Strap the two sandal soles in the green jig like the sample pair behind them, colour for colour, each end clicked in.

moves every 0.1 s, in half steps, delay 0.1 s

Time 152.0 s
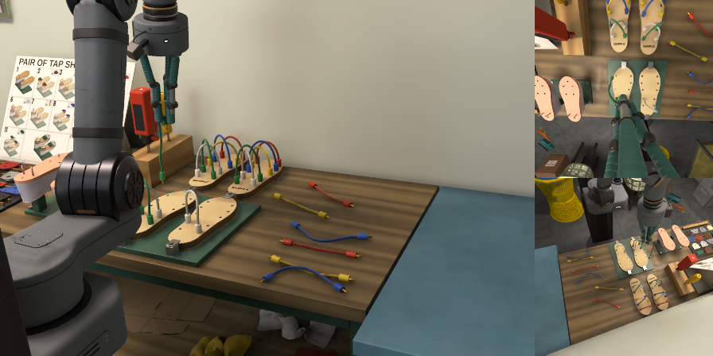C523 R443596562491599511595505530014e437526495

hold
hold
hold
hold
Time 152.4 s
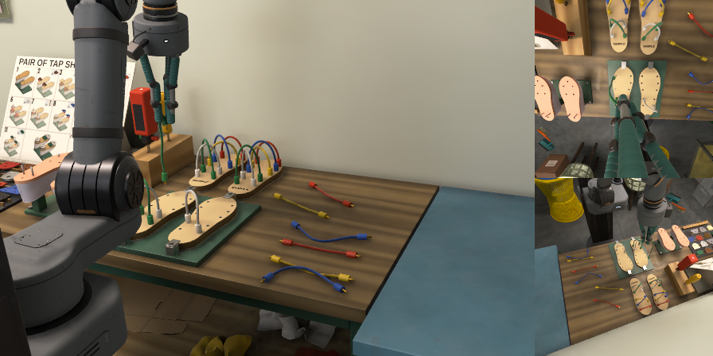C523 R443596562491599511595505530014e437526495

hold
hold
hold
hold
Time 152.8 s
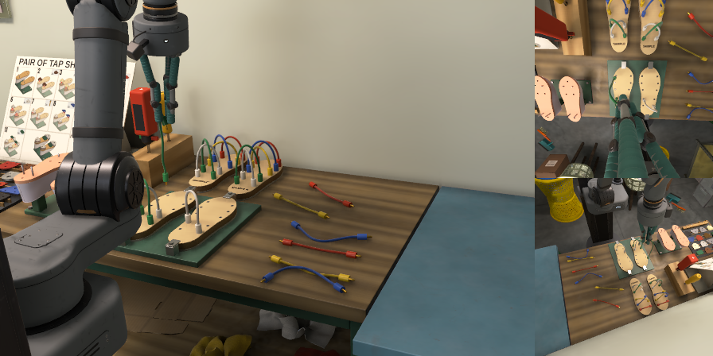C523 R443596562491599511595505530014e437526495

hold
hold
hold
R502522497502500501500
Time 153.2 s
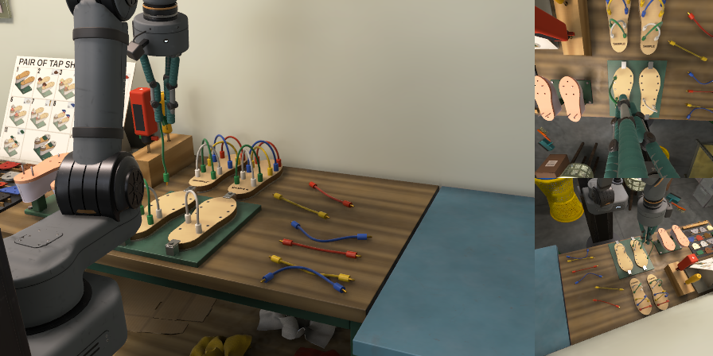C523 R443596562491599511595505530014e437526495

R507544493503500502500
R520552482508500506500
R533550470513500509500
R541546463516500511500
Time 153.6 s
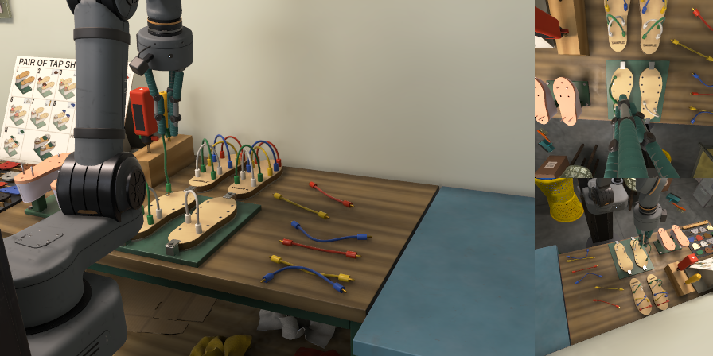C523 R445603560490598514595506530014e439525492

R542546461516500511500
R541546463515500510500
R541546463515500510500
R539546461515500510500
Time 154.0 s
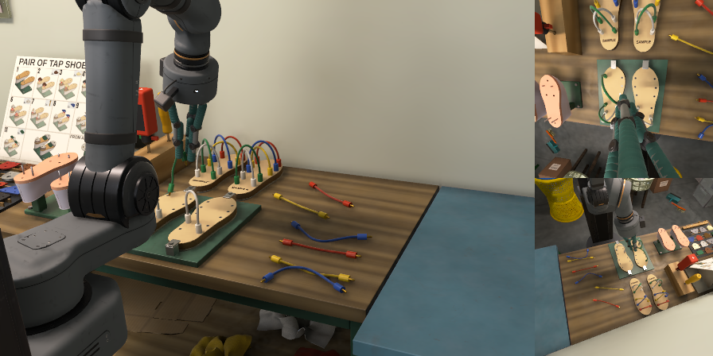C523 R454614552482595526595510531014e446523481

R536546459515500510500
R528546456515500510500
R523546453516500511500
R520546450516500511500
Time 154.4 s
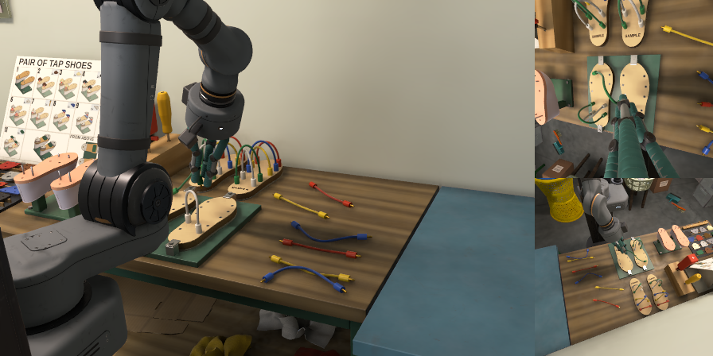C523 R461624543474590536594514532014e454523475

R516544453515500510500
R507538461515498510500
R499530473513498509500
R498516486
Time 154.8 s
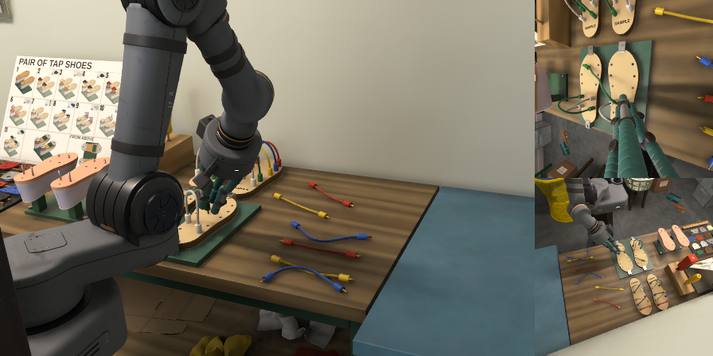C523 R464632534468583545593517533014e465525471

R498504496502500501500
hold
hold
hold
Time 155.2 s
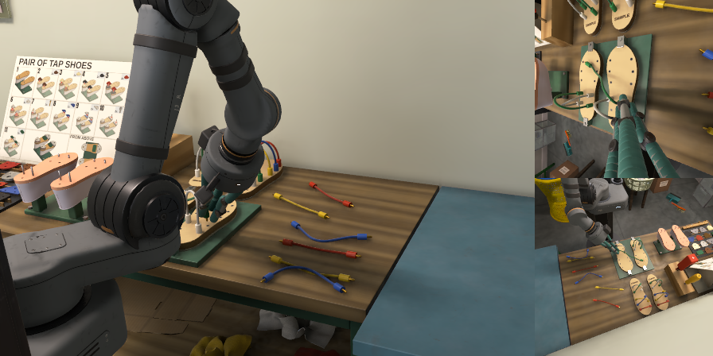C523 R464635531465580549592519535014e468526471

hold
hold
R503506500498500503500
R504512498498500506500
R503512500
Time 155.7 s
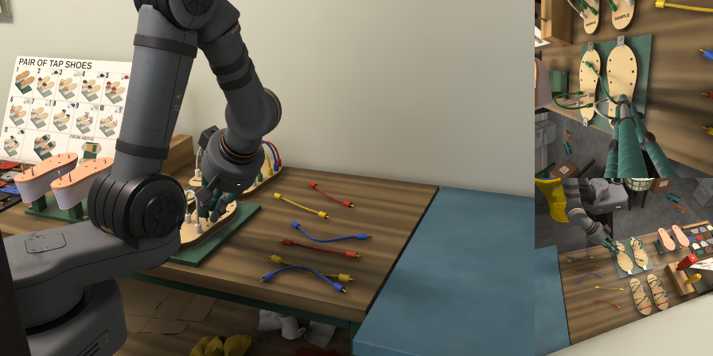C523 R464636531465580548592520535014e469526472

R500510500
R498512499
R500516500
R499524502
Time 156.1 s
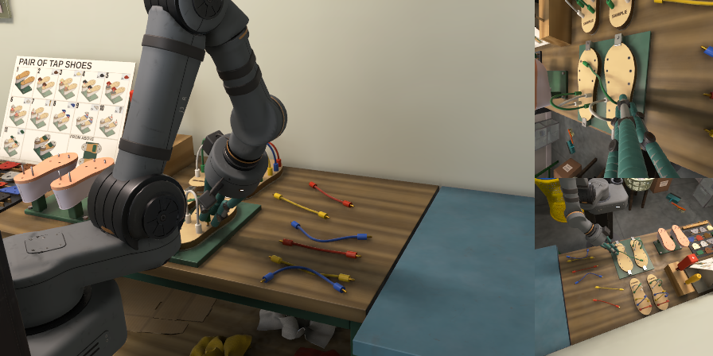C523 R464638531463579549591521534014e471528474

R499534502
R499542504
R501546506
R502540504492500494500
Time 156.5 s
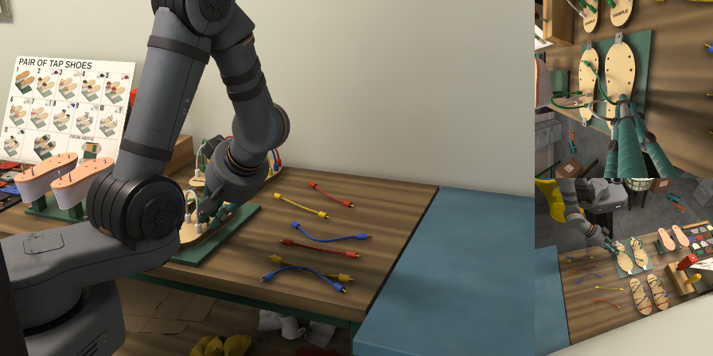C523 R464639531461577551591523535015e474529475

hold
hold
R500516503
R503504502493500495510
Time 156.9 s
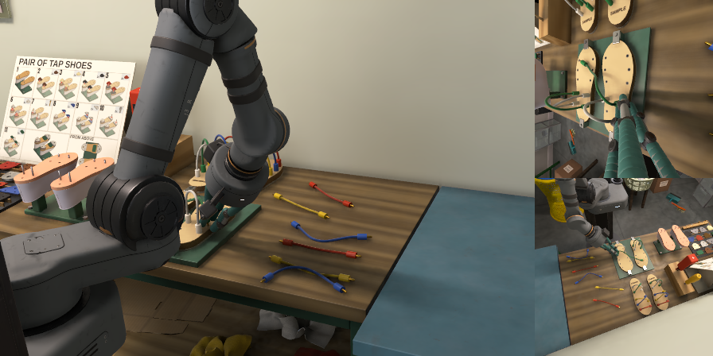C523 R464641531462577550591522535014e475530476

R502502501495500497505
R502502501
hold
R500498500496502499500
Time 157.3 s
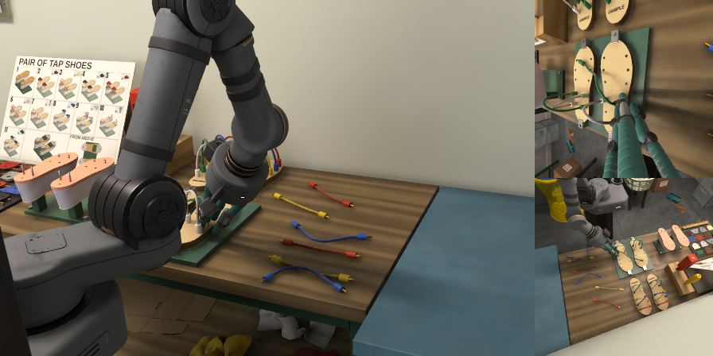C523 R464641531463579548591522534020e473529476

R497496500483508496500
R493494503470518494500
R494492505462526488500e423478520
R495492507457530485500e413482534
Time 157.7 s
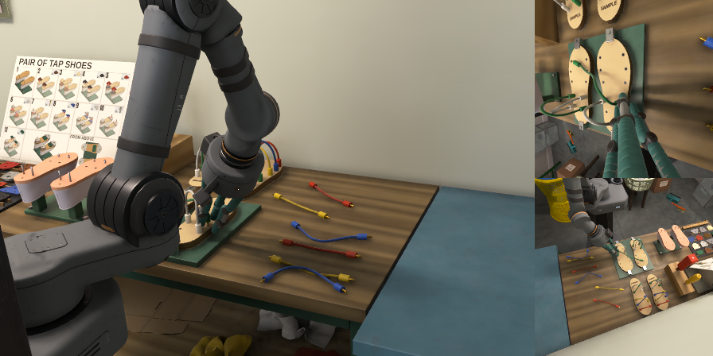C523 R464640531467585541594523526020e467527476

R494494508454534482500e411488548
R495496507454538478500e414496557
R497498505458538476500
R497498505464532478500
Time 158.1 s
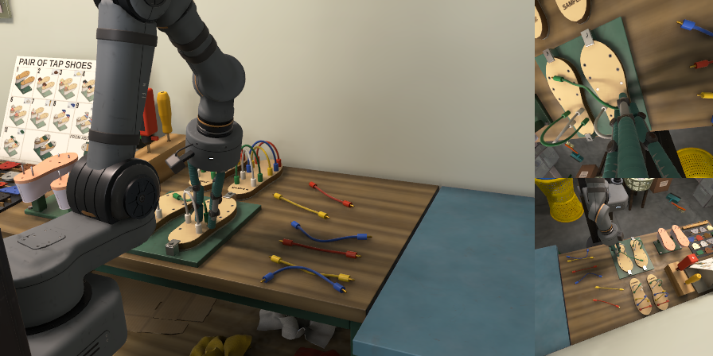C523 R462638533486597517599515496020e449524485

R500500503474522482480
R502500501488512489500
hold
R501500498500500500500
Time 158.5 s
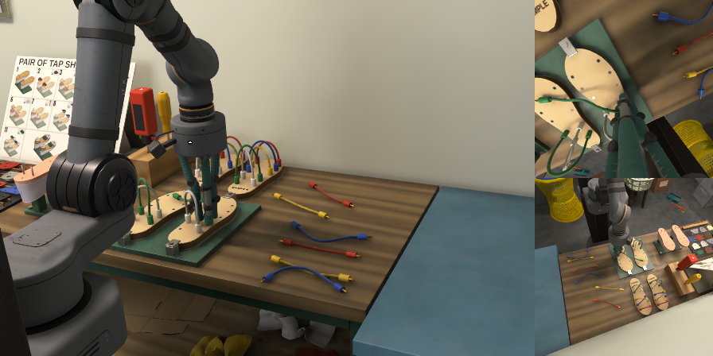C523 R462638534499600500597501477014e441525493

hold
hold
hold
hold
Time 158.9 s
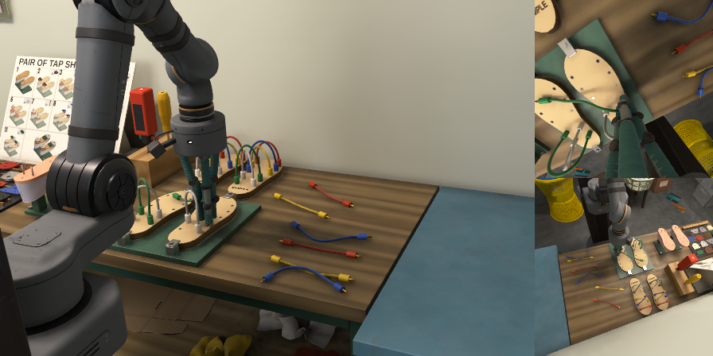C523 R462638533499600500597501477011e441525493

hold
hold
R498506499
R498510499
R498516499
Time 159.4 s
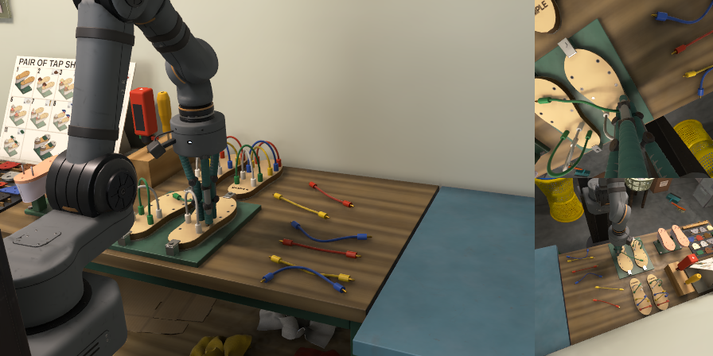C523 R462638533499600500597501477010e441525494

R500520500
R500524500
R500528500
hold
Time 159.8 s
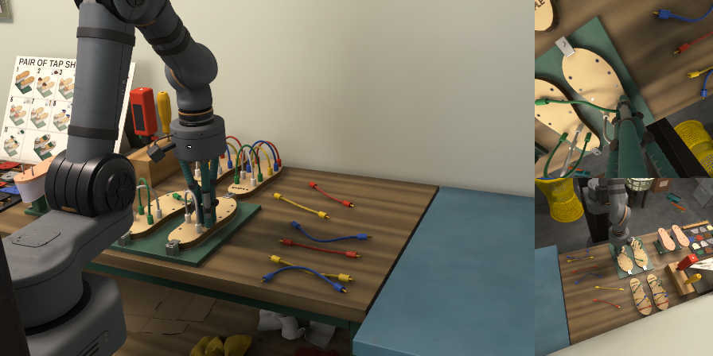C523 R462640533500600501597500477010e442526495

R500522500
hold
hold
R500514500
R500506500
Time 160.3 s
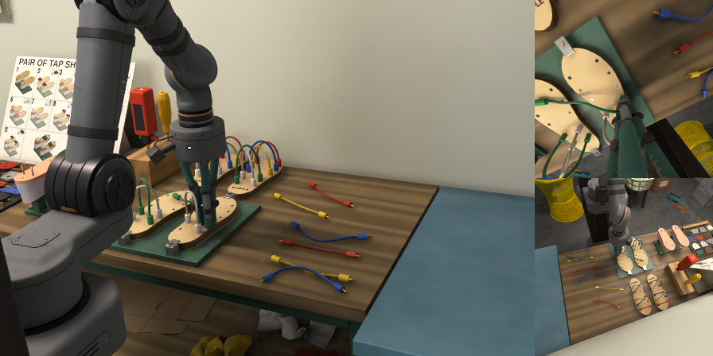C523 R462640533500600501597500477010e442526495

R500502500
R500500500
R500498500
hold
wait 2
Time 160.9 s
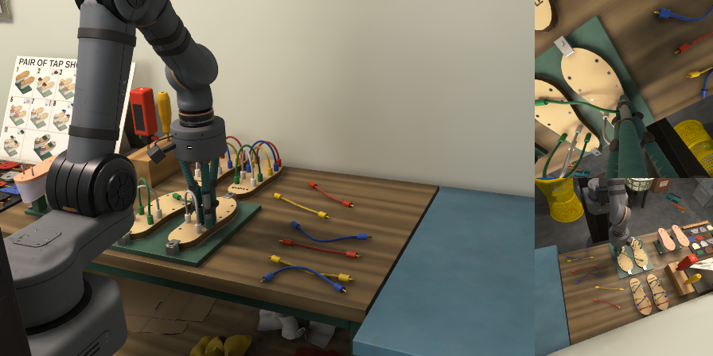C523 R462640533499600500597501477010e441526495

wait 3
R500498500500500500510
R500496500500500500512
R500484500
R500472500
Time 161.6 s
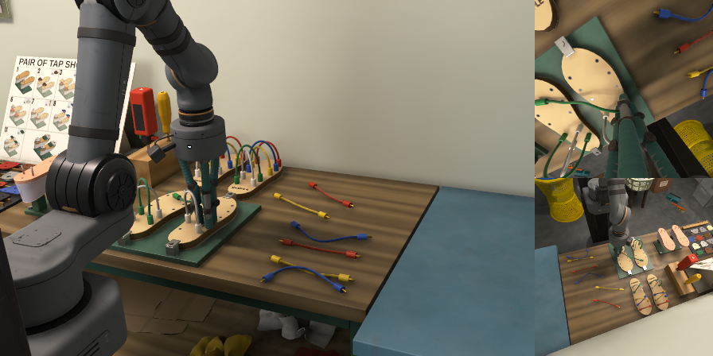C523 R462640533499600500597501477018e441526494

R498464499
R498466499
R500480500
hold
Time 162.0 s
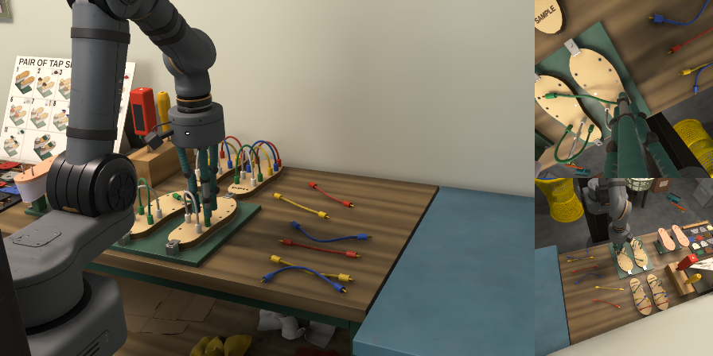C523 R461633533500600500597501477023e439524490

hold
hold
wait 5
R500502500
hold
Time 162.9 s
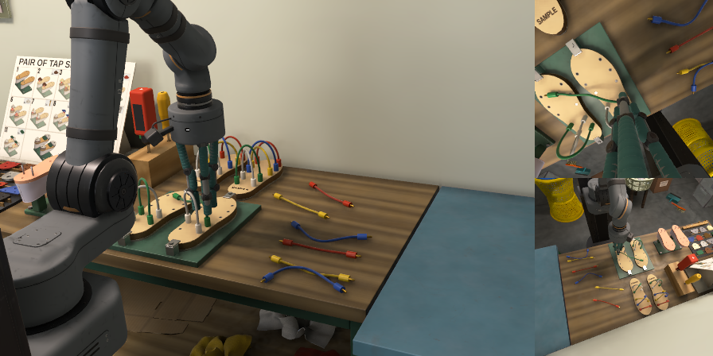C523 R462632533499600500597501477023e439524490

hold
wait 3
R500494500500500500514
R500484500
R500482500
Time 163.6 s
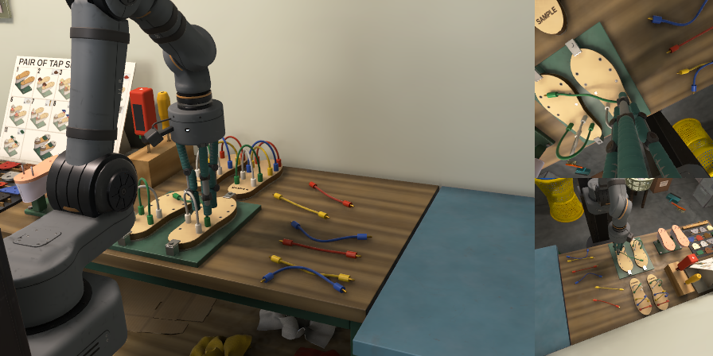C523 R462632533499600500597501477023e439524490

hold
hold
hold
hold
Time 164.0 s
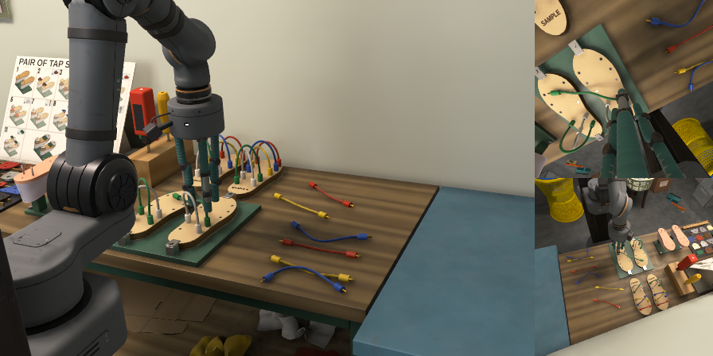C523 R462630533499600500597501477036e439524489

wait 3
R493490514507506507500
R484476530515514513500
R478456543524522522500
R475440551528528529500
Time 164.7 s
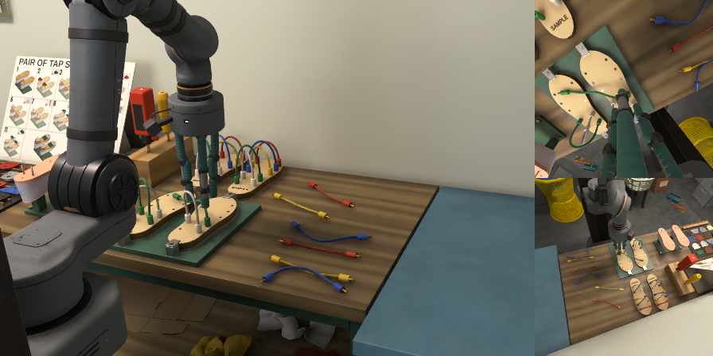C523 R460627537495600506596506473037e439523487

R477430550529530535500
R476432549529530539500
R475452546529530542500
R478482543528528544500
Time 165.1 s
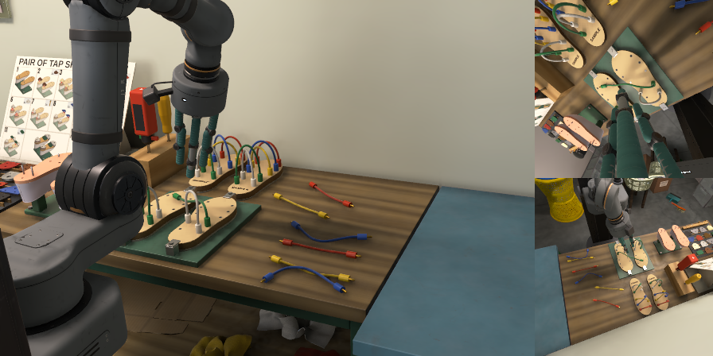C523 R455614547476593529583535457037e442522481

R483524539525526544500
R487558532522524542500
R492580526518520537500
R495586518515518530500
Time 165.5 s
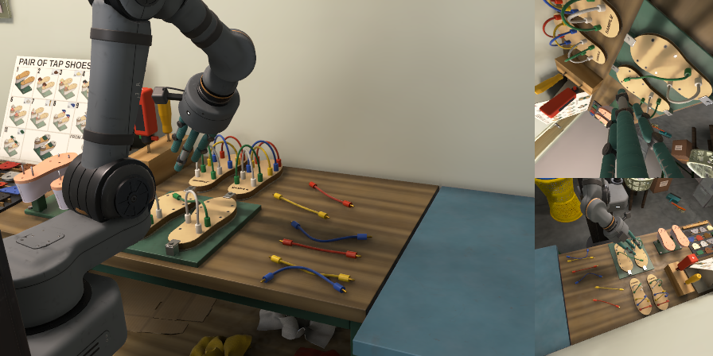C523 R450617556457574551558566452037e452524484

R498572510510514524500
R498550506507508517500
R499526502504504508500
R498510499
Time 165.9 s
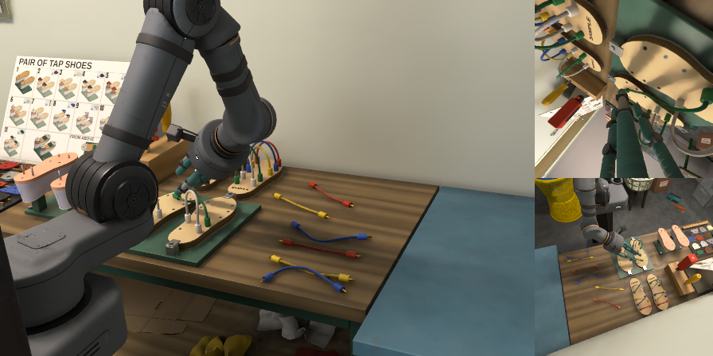C523 R450632559449561561539580454037e468534495

hold
hold
hold
R485510514497500500495
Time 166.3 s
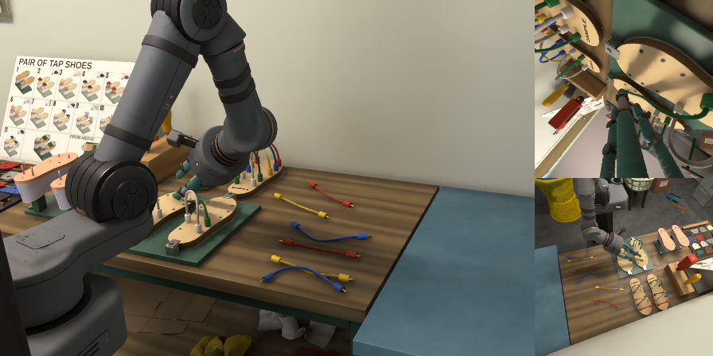C523 R449633558449560562538580454036e469535496

R472520527497500500489
R468526532
R476524527500502500493
R487518515
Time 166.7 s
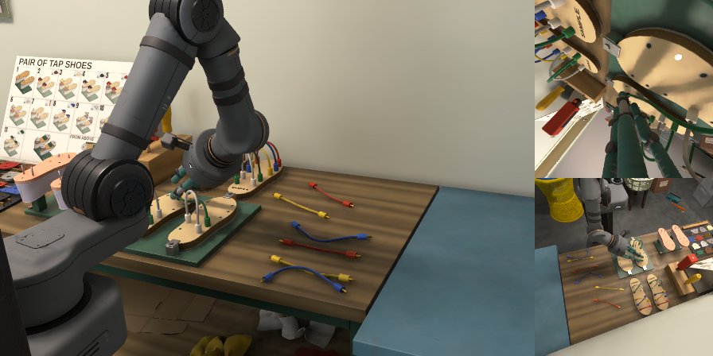C523 R445637563449561561538580453026e467537501

R497514505
R500508500
hold
hold
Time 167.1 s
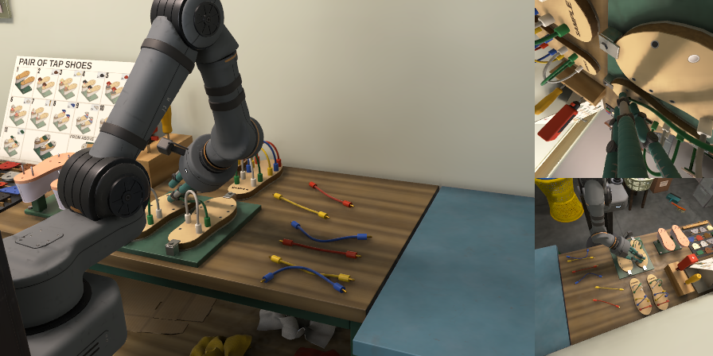C523 R443639565449560562537580453022e467539504

R500506500498500499478
hold
hold
hold
hold
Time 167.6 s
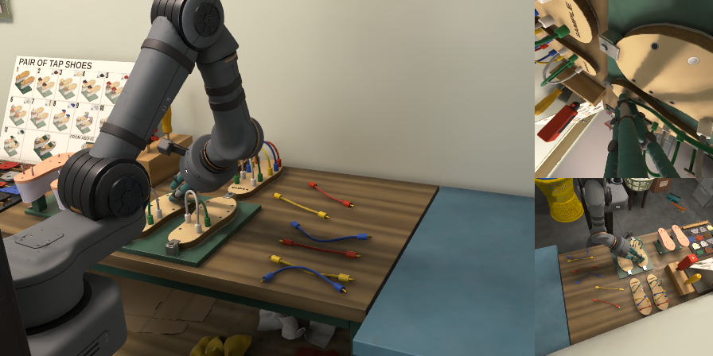C523 R443639565449560562538580453016e467539504

hold
hold
hold
hold
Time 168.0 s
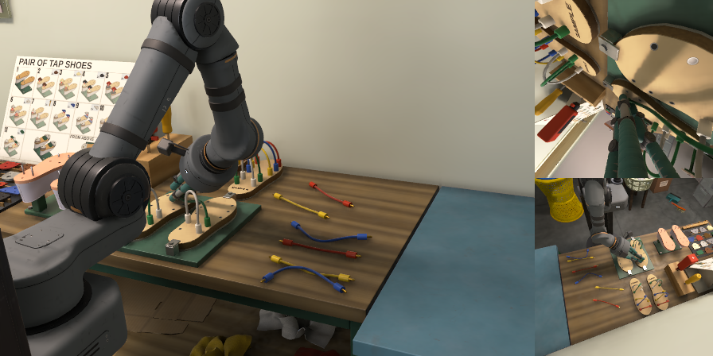C523 R443640565450560562538580453014e467539504

hold
hold
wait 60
R501490491497498491500
R500480483492496480500
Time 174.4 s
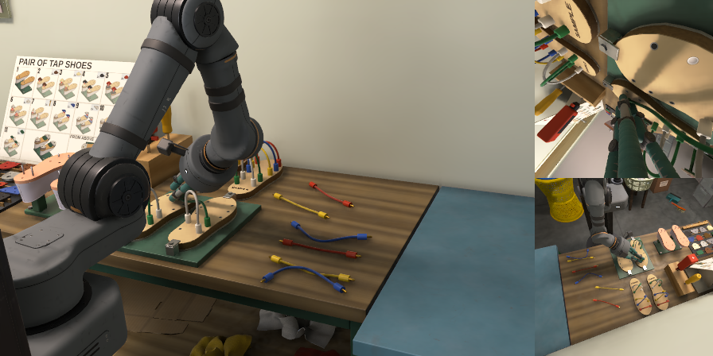C523 R443640565450561562538580453014e467539504

R498474472485494465500
R497476466479490454500
R499480463476488447500
R502484462476488447500
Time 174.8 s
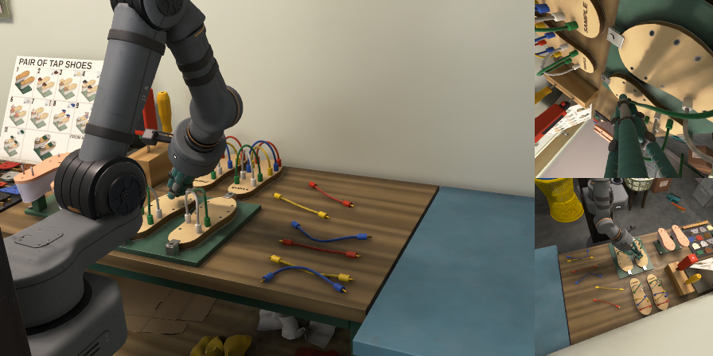C523 R443635559463577552557563448014e451528495

R503488463474488450500
R504490466474488453500
R504494466473488452500e402494497
R503494463470486452500e395500510
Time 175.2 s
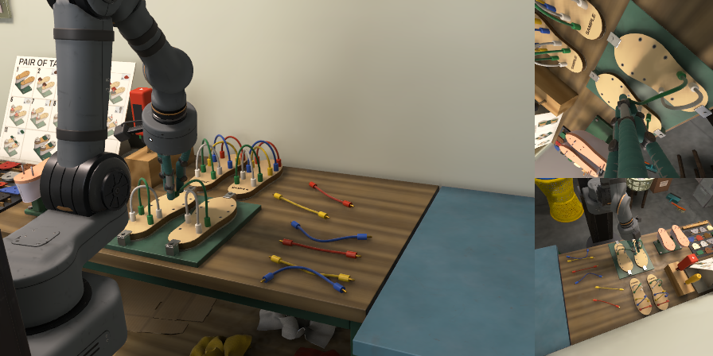C523 R443632552490593535580529447014e432522486

R504494459467486450500
R506494456465486449500
R507496459462486449500
R506500460461486451500
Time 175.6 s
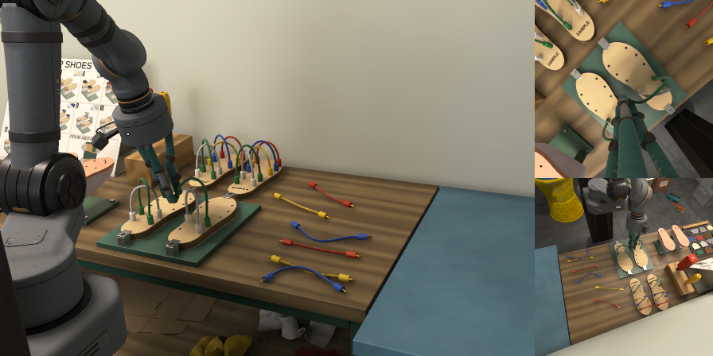C523 R444630544520597515589489455014e413523488

R506508460460486453500
R506516460460488455500
R504520469467490463500
R502524480477492474500
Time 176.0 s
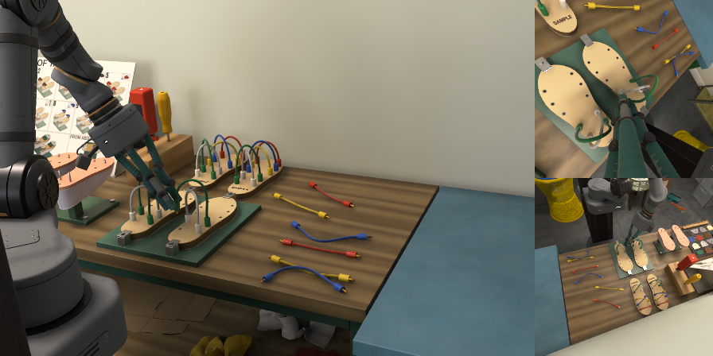C523 R444631536547588495584453471014e402527499

R502518487486496488500
R502508494
hold
R501500498500500500500
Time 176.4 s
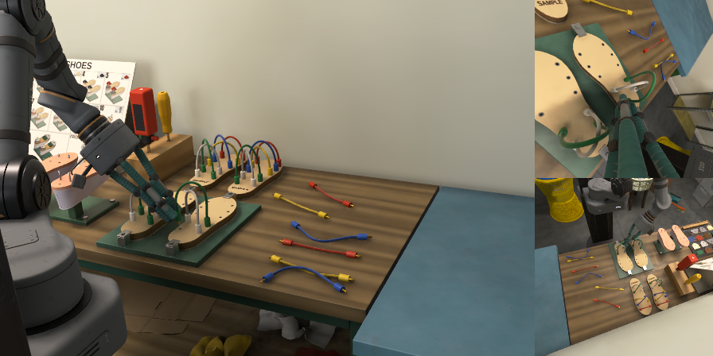C523 R445635532561578485576437483014e398531507

R500500500
hold
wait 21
R500502500
R500506500498500499500
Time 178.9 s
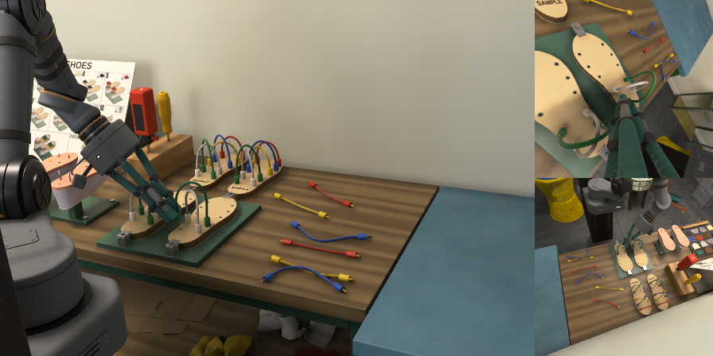C523 R445635532561578485576437483014e398531507

R500510500497500498500
R500512500497500498500
R500512500
R500512500
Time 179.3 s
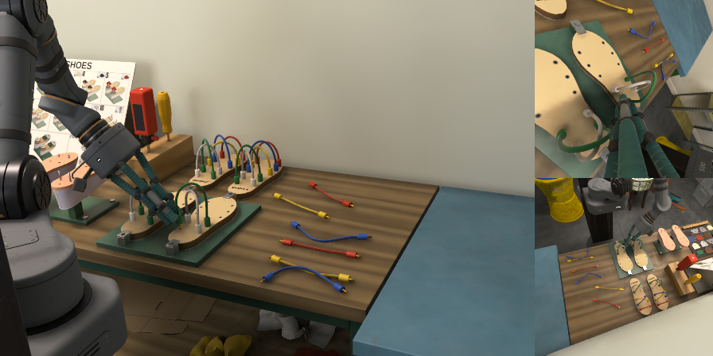C523 R445637532562577484575436484014e398532509

R500514500
R502520501
R503524500
R504530498
